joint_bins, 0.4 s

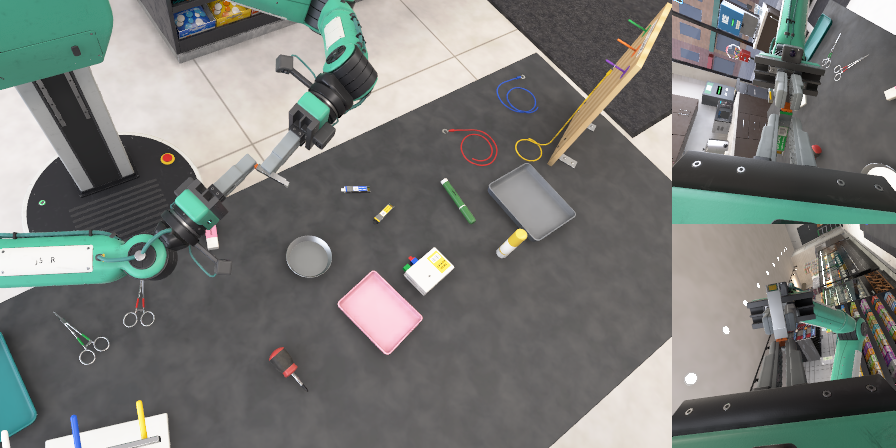R joints 71 7 -79 75 0 43 -1, 570 239 267, -28 92 28, -28 20 -94, 6. L joints 39 63 -23 108 120 -56 -122, 589 270 267, 36 -88 -30, -29 20 -94, 13. Torso joints 581. Camera 986 69 920, -35 33 -88, 49 86 13

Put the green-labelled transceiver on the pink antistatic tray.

129 125 128 123 128 131 128 0 128 128 128 128 128 128 128 0 128
